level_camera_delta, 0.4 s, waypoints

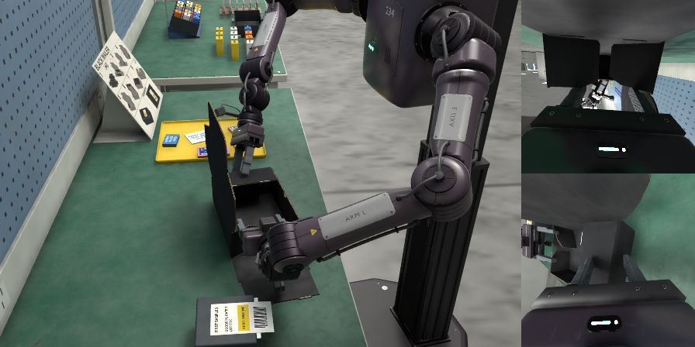R -62 719 1201, -19 74 -64, -43 53 73, 56. L -11 725 981, -21 23 95, -98 -2 -21, 80. Base. Camera 806, -1 52 86, 100 1 0

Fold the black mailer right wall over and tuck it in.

R504522485528513508480 L504511500499500497501 B500500500
